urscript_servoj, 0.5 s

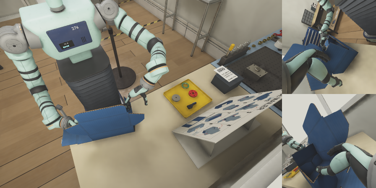R joints 11 15 -7 102 102 -46 18, 483 -79 851, 4 99 -14, 99 -2 15, 52, tips 22 10 104, 18 73 105, 7 76 105. L joints 58 42 -27 87 119 -100 -42, 555 137 919, 29 -9 -95, 30 95 0, 65, tips 13 1 105, 18 -74 105, 4 -79 105. Torso joints 208. Base. Camera 859 9 1463, -52 26 -81, 49 87 -4
servoj([0.1877, 0.2592, -0.1260, 1.7770, 1.7756, -0.8011, 0.3199]) # right
rq_move(91) # right
set_thumb([0.022, 0.010, 0.104]) # right
set_index([0.018, 0.073, 0.105]) # right
set_middle([0.007, 0.076, 0.105]) # right
servoj([1.0194, 0.7399, -0.4756, 1.5211, 2.0828, -1.7397, -0.7304]) # left
rq_move(49) # left
set_thumb([0.013, 0.001, 0.105]) # left
set_index([0.018, -0.074, 0.105]) # left
set_middle([0.004, -0.079, 0.105]) # left
set_torso([0.208])
set_base([0.000, 0.000, 0.0000])

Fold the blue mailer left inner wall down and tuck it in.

servoj([0.1877, 0.2542, -0.1267, 1.7599, 1.7856, -0.8067, 0.3077]) # right
rq_move(79) # right
set_thumb([0.012, 0.006, 0.105]) # right
set_middle([0.003, 0.074, 0.105]) # right
servoj([0.9794, 0.6482, -0.5224, 1.5579, 1.9398, -1.6493, -0.7160]) # left
rq_move(227) # left
set_thumb([0.014, -0.039, 0.098]) # left
set_index([0.017, -0.048, 0.102]) # left
set_middle([0.003, -0.063, 0.104]) # left
set_base([0.000, 0.000, -0.0001])
